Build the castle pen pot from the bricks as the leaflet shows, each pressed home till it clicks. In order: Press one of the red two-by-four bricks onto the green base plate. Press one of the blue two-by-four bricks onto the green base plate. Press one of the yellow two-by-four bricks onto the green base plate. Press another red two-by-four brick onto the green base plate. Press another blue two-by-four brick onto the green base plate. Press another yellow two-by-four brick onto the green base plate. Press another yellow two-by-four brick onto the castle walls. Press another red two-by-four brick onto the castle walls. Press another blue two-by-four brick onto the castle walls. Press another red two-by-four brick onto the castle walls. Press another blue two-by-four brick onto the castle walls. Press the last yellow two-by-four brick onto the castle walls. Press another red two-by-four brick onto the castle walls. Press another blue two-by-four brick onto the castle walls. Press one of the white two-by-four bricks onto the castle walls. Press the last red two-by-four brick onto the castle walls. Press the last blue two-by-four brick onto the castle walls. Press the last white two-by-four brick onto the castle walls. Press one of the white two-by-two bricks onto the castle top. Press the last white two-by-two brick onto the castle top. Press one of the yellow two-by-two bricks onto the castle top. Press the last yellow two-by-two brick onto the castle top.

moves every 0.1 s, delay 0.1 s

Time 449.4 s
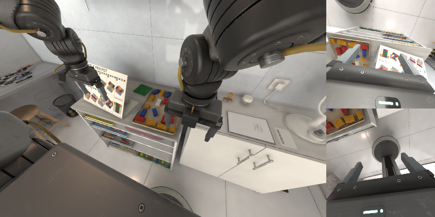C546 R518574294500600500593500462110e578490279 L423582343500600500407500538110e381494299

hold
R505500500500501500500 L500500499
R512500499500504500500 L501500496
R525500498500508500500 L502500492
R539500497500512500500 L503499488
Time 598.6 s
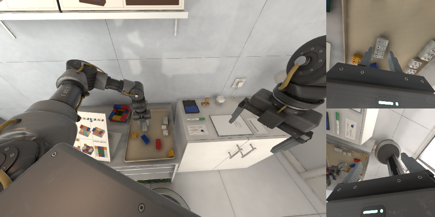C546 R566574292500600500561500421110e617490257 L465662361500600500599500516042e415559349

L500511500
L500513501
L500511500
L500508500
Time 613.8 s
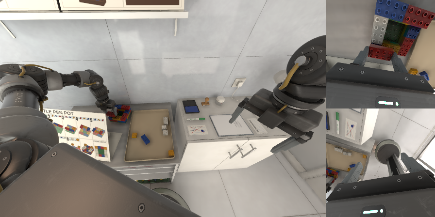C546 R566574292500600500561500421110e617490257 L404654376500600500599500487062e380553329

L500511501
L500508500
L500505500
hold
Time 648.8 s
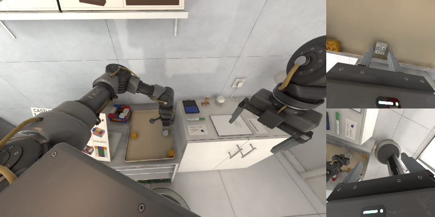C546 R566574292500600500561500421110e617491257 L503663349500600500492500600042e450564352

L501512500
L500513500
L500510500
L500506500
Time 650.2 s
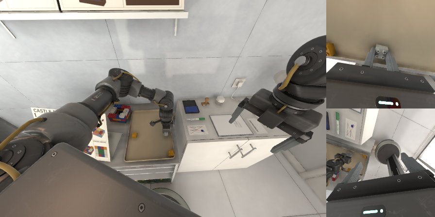C546 R566574292500600500561500421110e617490257 L503669349500600500493500600030e451569352

L499477500
L493467501500503500500e491474504
L484464503500508500500
L468462509500516501500
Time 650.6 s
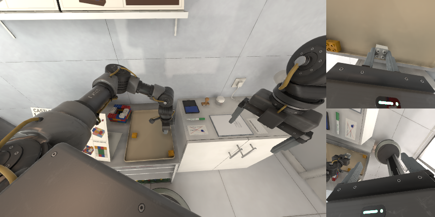C546 R566574292500600500561500421110e617491257 L502660349500600500495500600030e448563353

L453465514500523501500
L444474517500527500500
L441484518500529500500
L442493517499529500500e447487489
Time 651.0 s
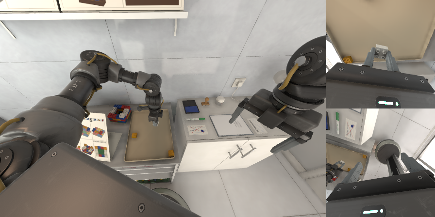C546 R566574292500600500561500421110e617491257 L484646354500600501526499597030e429551352

L442498517500529501500
L443499517501529501500
L442500517500529501500
L441500518500530500500
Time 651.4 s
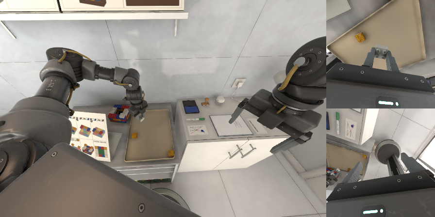C546 R566574292500600500561500421110e617491257 L459644361500600500564500577030e407547346

L441500518500530500500
L442500517500529500500e465497479
L443500517501529501500
L443499517501530501500e472505480
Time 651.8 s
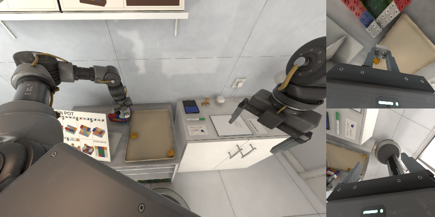C546 R566574292500600500561500421110e617491257 L433644368501600499591500543030e390547337

L443500516500529500500
L448500515500526500500
L456500513501523501500
L471501509501516501500
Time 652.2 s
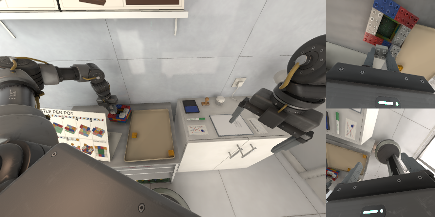C546 R566574292500600500561500421110e617490257 L409644375501600500600499502030e379548329

L486503505500508500500
L495505502
L499507500500501501500
L500505500e500505501
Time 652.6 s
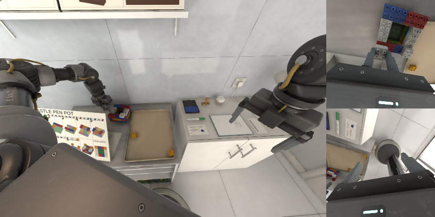C546 R566574292500600500561500421110e617490257 L400645377500600500599500487030e378548327

L501503500
hold
hold
hold
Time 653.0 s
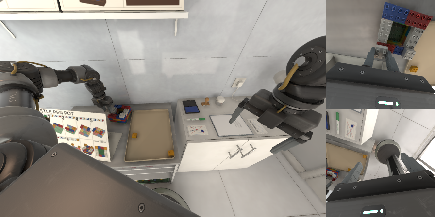C546 R566574292500600500561500421110e617491257 L401647377500600500599500486030e378550328

hold
L500503499
L499507499500499499500
L500511499
L500512499
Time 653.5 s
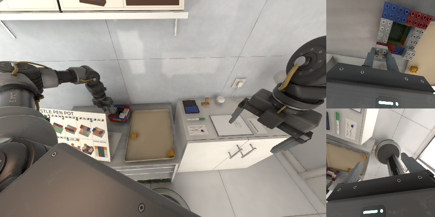C546 R566574292500600500561500421110e617491257 L400648377500600500599500487030e378551328

L500511500
L500509500
hold
L501502500
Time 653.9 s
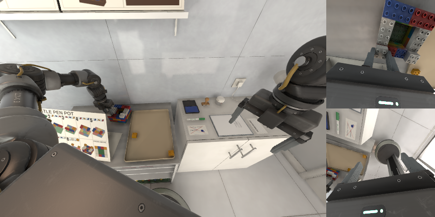C546 R566574292500600500561500421110e617491257 L400653377500600500599500487030e379553328

hold
hold
hold
L500508500
L500513500
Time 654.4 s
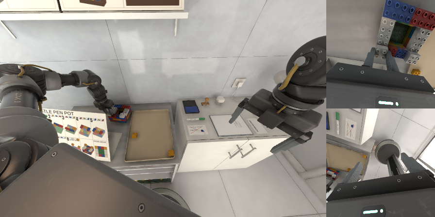C546 R566574292500600500561500421110e617491257 L400653377500600500599500487030e379553329

L500513500
L500512500500500500500
L500507500
L500501500
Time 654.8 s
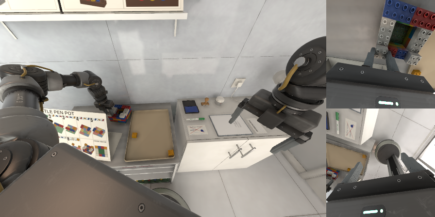C546 R566574292500600500561500421110e616491258 L400654378500600501599500487030e379554330

L500500500
hold
hold
hold
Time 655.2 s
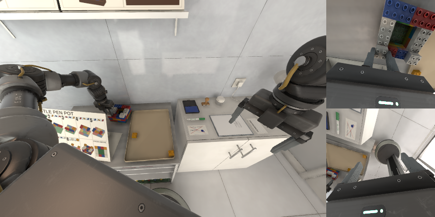C546 R566574292500600500561500421110e617491257 L400654377500600500599500487030e379554328

hold
L500500499500500500512
hold
hold
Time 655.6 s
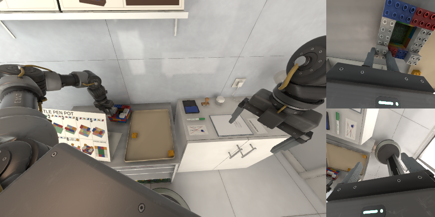C546 R566574292500600500561500421110e617491257 L400654377500600501599500487031e379554328

L500500500
L500496500
L500486500
L503480499
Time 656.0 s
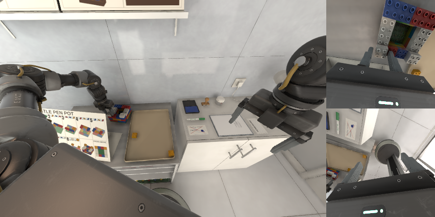C546 R566574292500600500561500421110e617491257 L400653377500600500599500487042e379553328

L509482497
L519488493500499500500
L537494488500498500500
L550499483499497500500e514497512
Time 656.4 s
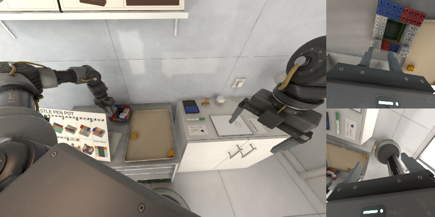C546 R566574292500600500561500421110e617491257 L407646375500600501599500488042e378551327

L557500482499497500500e520497517
L558500480500497500500e526499519
L557500478500497500500e526499519
L555502474500497499500e527501518
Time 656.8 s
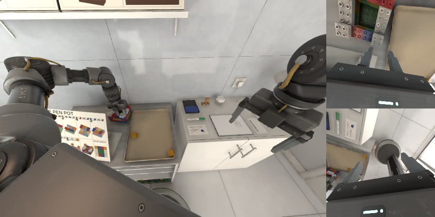C546 R566574292500600500561500421110e617490257 L431646367500600501600500493042e385550334

L547506466499497500500e525505516
L537513459499497500500e521509513
L520523456500497499500e512514506
L507529461500498499500
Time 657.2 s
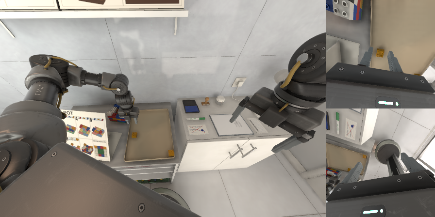C546 R566573292500600500561500421110e616490256 L450650352500600500600500497042e397551341

L500529474
L498524487499499500500
L499514496
L500506499
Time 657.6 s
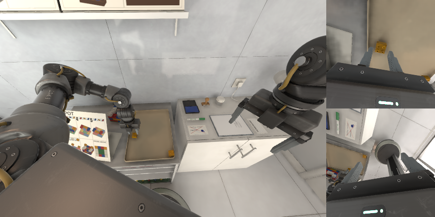C546 R566574292500600500561500421110e617491257 L450662342500600500600500499042e399559342

hold
hold
hold
L500500501
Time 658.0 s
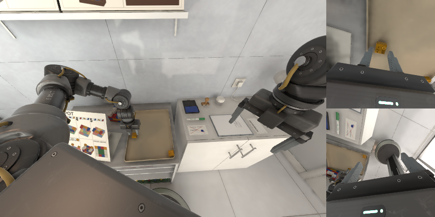C546 R566574292500600500561500421110e617491257 L450662342500600500600500499042e399560342

L500501501
L500504500
L499508499
L499512499
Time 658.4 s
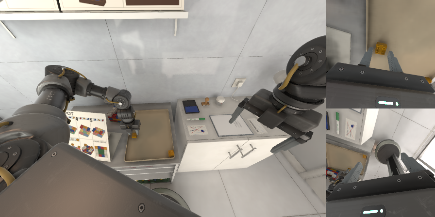C546 R566574292500600500561500421110e617491257 L450664342500600500600500499042e399561342

L500513500
L501511500
L500506500
hold
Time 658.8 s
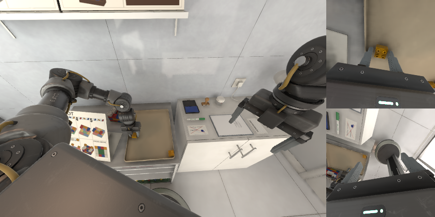C546 R566574292500600500561500421110e617491257 L450669342500600500600500499042e400564342

L500500500
L500500500501500500477
hold
hold
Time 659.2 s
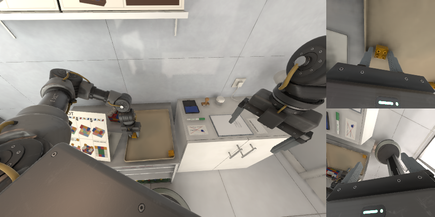C546 R566574292500600500561500421110e617491257 L450669342500600500600500499039e400565342

hold
hold
hold
L500489500
L500477500500499500500
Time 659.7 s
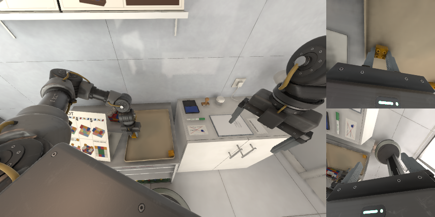C546 R566574292500600500561500421110e617491257 L450668342500600500600500499030e400565342

L498468504500496500500
L496464511499492500500
L492462523499483500500e489474496
Re499500500 L488465534500475500500e490476495
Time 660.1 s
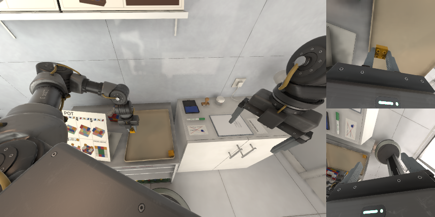C546 R566574292500600500561500421110e617491257 L449654346500600500600500509030e396557341

L487474541500471500500e494483496
L487484543500470500500
L487493544500469500500
L487498544500468500500
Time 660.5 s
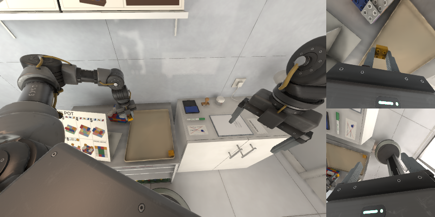C546 R566574292500600500561500421110e617490257 L443644363501600500586500551030e393550339

L486500542500469501500
L484500543501469501500
L483500542501469500500
L482500541501470500500
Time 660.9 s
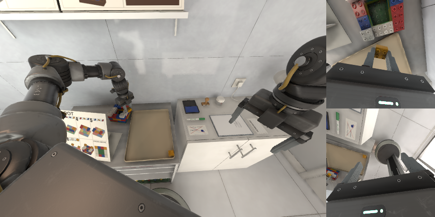C546 R566574292500600500561500421110e617490257 L436644382500600500554500584030e397551341

L482500536500472500500
L484500530500476500500
L489501520501484501500
L493503510501492501500
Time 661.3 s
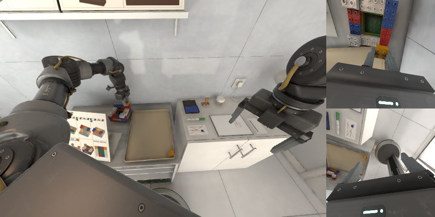C546 R566574292500600500561500421110e617490257 L429644396501600500518500598030e403553344

L497506504
L499507501
L500505500500500500500
L500503500
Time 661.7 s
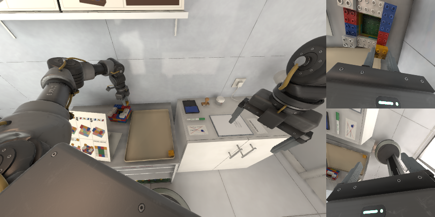C546 R566574292500600500561500421110e617490257 L427647398500600500514500599030e405555346

hold
hold
hold
L501503499
L502507500500499500500
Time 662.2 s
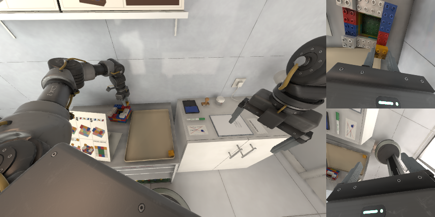C546 R566574292500600500561500421110e617490257 L427647398500600500513500599030e406555346

L501510500
L500512500
L500511500
L501509500
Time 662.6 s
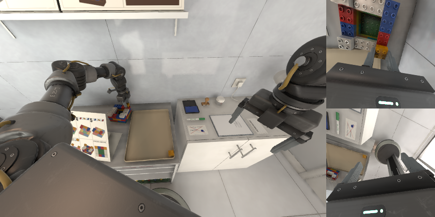C546 R566574292500600500561500421110e617490257 L428652398500600500513500599030e406558346

L501505500
hold
hold
L500507500
L500513500
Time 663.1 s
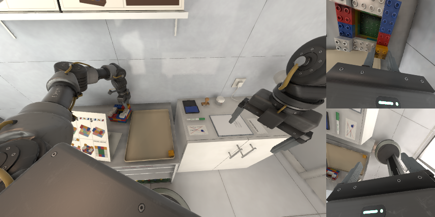C546 R566574292500600500561500421110e617491257 L428653398500600500513500599030e407559346

L500513500e504504502
hold
L500507500
L500502500
